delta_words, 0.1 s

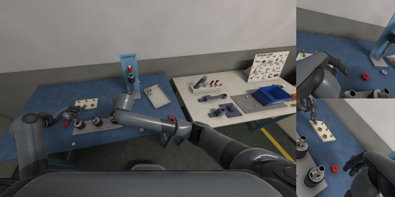R -174 537 330, 0 100 0, -57 -1 82, 69, tips 17 4 124, 27 90 124, 6 89 124, -13 40 66. L -396 533 289, 74 66 11, 28 -16 -95, 35, tips 17 -11 124, 27 -81 125, 6 -44 75, -13 -40 67. Base. Head 0 52. Camera 696, 0 79 62, 100 0 0

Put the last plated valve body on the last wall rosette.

R right 0 close 1t500500500i500500501r500500500 L right 0 close 1t500500500i500500500m500500500r500499500 B506500509
